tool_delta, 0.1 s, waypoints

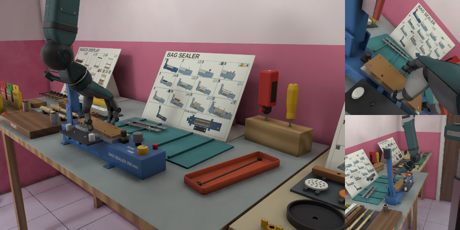R -212 253 840, 0 100 2, 71 -1 71, 52, tips 15 13 124, 24 79 125, 6 79 126. Base. Camera 1138, 0 26 96, 100 1 0

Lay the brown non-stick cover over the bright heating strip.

R500500504500500500485t500512499i499495500m500495499 B500500500
